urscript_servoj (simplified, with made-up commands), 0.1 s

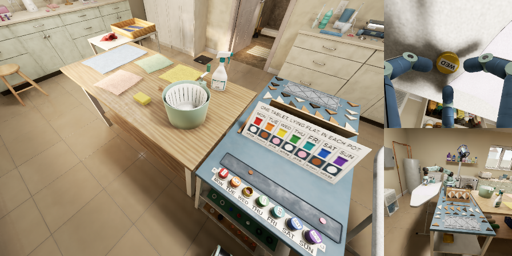R joints 42 59 29 7 85 -39, 500 -455 130, 0 1 -100, 100 -5 0, 48, tips 0 -32 133, 27 16 133, -28 16 133. Torso joints 202. Base. Camera 38 256 665, 51 38 -77, 60 -80 0
servoj([0.7328, 1.0267, 0.5121, 0.1264, 1.4780, -0.6892])
rq_move(170)
set_thumb([0.000, -0.032, 0.133])
set_index([0.027, 0.016, 0.133])
set_middle([-0.028, 0.016, 0.133])
set_torso([0.202])
set_base([0.000, 0.000, 0.0000])

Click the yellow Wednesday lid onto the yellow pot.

servoj([0.7323, 1.0265, 0.5127, 0.1258, 1.4752, -0.6895])
rq_move(169)
set_thumb([0.000, -0.033, 0.133])
set_index([0.027, 0.016, 0.132])
